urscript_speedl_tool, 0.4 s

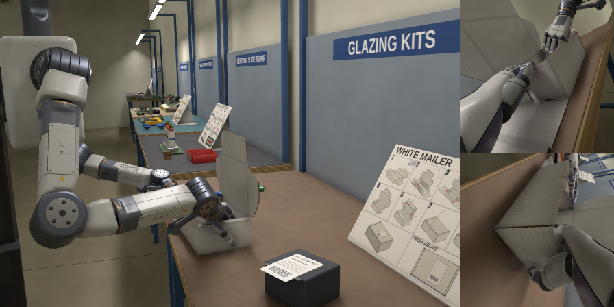R -14 452 1130, 56 81 19, -30 -2 95, 22, tips 15 32 123, 21 69 124, 4 68 125, -12 66 122, -28 67 109. L -139 474 1361, 34 81 -49, -65 58 50, 26, tips 48 -106 74, 27 -142 99, 4 -153 102, -18 -144 97, -40 -123 86. Base. Camera 480, -1 18 98, 100 3 0

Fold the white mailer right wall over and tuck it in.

speedl(in_tool([0.000, 0.000, 0.000, 0.00, 0.00, 0.00]), a=5) # right
rq_move(255) # right
set_thumb([0.009, 0.078, -0.035]) # right
set_index([-0.002, -0.042, -0.012]) # right
set_middle([0.001, -0.026, -0.009]) # right
set_ring([0.000, -0.011, -0.005]) # right
set_little([0.000, 0.000, 0.000]) # right
speedl(in_tool([0.000, 0.000, 0.000, 0.00, 0.00, 0.00]), a=5) # left
rq_move(177) # left
set_thumb([0.003, 0.001, -0.001]) # left
set_index([0.000, 0.000, 0.000]) # left
set_middle([0.000, 0.000, 0.000]) # left
set_ring([0.000, 0.000, 0.000]) # left
set_little([0.000, 0.000, 0.000]) # left
set_base([0.000, 0.000, 0.000])
